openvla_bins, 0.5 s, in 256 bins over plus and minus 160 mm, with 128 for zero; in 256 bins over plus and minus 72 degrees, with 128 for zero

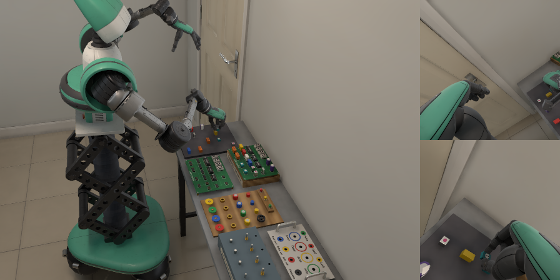R 36 -60 1891, 4 79 61, 96 -19 19, 1, tips 15 36 125, 16 58 126, 6 44 64, -9 41 57, -22 41 51. L -112 -425 1816, -3 81 59, -96 14 -23, 96, tips 15 12 123, 21 -106 124, 4 -106 125, -13 -107 122, -28 -104 102. Base. Camera 1119, 2 -81 -59

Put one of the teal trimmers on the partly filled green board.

102 179 56 128 128 128 0 128 128 128 128 128 128 128 128 128 128 129 127 128 128 128 128 128 128 128 128 128 255 128 128 128 128 128 128 128 128 128 128 128 128 128 128 128 128 128 128
